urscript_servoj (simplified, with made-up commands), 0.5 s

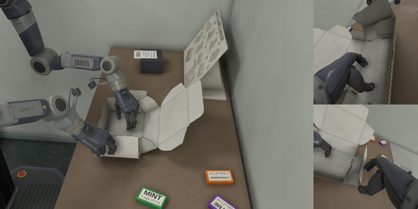R joints 57 80 -122 107 28 -44 97, 469 -182 89, 0 25 -97, 99 -15 -3, 56, tips 15 11 124, 23 82 125, 6 82 125, -10 40 66, -21 39 60. L joints -5 21 -9 74 26 -65 -40, 524 37 16, 1 0 -100, -65 76 -1, 61, tips 17 -6 124, 24 -82 125, 7 -82 125, -10 -40 65, -21 -39 58. Torso joints 640. Base. Camera 667 -942 895, -2 78 -62, 100 5 4
right: servoj([0.9975, 1.3917, -2.1327, 1.8736, 0.4901, -0.7734, 1.6919])
right: rq_move(106)
right: set_thumb([0.015, 0.011, 0.124])
right: set_index([0.023, 0.082, 0.125])
right: set_middle([0.006, 0.082, 0.125])
right: set_ring([-0.010, 0.040, 0.066])
right: set_little([-0.021, 0.039, 0.060])
left: servoj([-0.0854, 0.3752, -0.1586, 1.2941, 0.4540, -1.1371, -0.6947])
left: rq_move(93)
left: set_thumb([0.017, -0.006, 0.124])
left: set_index([0.024, -0.082, 0.125])
left: set_middle([0.007, -0.082, 0.125])
left: set_ring([-0.010, -0.040, 0.065])
left: set_little([-0.021, -0.039, 0.058])
set_torso([0.640])
set_base([0.000, 0.000, 0.0000])

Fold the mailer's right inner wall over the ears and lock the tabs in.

right: servoj([1.0107, 1.4955, -2.2212, 1.8248, 0.4336, -0.3990, 1.4940])
right: rq_move(109)
right: set_thumb([0.015, 0.011, 0.125])
right: set_index([0.024, 0.080, 0.126])
right: set_ring([-0.010, 0.040, 0.065])
right: set_little([-0.021, 0.039, 0.059])
left: servoj([-0.0852, 0.3659, -0.1590, 1.2614, 0.4534, -1.1128, -0.7099])
left: rq_move(100)
left: set_thumb([0.015, -0.010, 0.124])
left: set_index([0.024, -0.083, 0.125])
left: set_middle([0.006, -0.083, 0.125])
set_torso([0.639])
set_base([0.000, 0.000, -0.0001])
